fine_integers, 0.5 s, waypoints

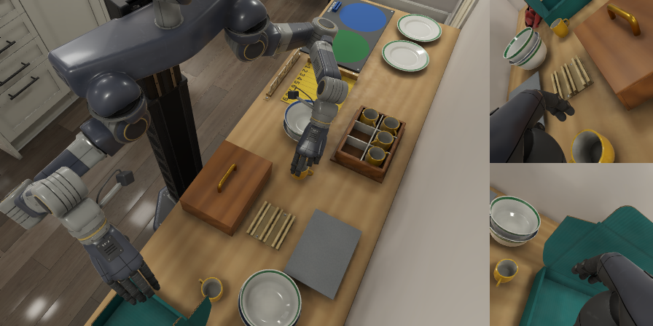R 377 -401 1128, 0 0 -100, 100 0 0, 96, tips 15 -12 123, 21 106 124, 4 106 125, -13 107 122, -28 104 102. L 383 158 952, 0 0 -100, -33 94 0, 82, tips 15 2 124, 24 -95 125, 6 -96 125, -10 -41 66, -22 -39 60. Base. Camera 690 -391 1877, -38 38 -84, 70 72 0
37679,-40116,112772,-22197,-22194,14,9600,1493,-1202,12307,2112,10564,12424,394,10633,12533,-1255,10668,12163,-2815,10436,10223,38285,15850,95225,5296,-30950,-8,8247,1530,200,12433,2357,-9544,12544,617,-9551,12537,-1025,-4071,6613,-2171,-3937,5953,0,0,0

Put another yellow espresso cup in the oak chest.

37672,-40123,112769,-22204,-22201,23,9600,1492,-1200,12307,2112,10562,12425,393,10631,12533,-1256,10666,12164,-2815,10434,10224,38277,15941,91750,5324,-30938,-33,4652,1592,-2183,12341,2304,-7774,12499,612,-7766,12444,-1028,-4078,6574,-2122,-3944,5933,-16,0,1
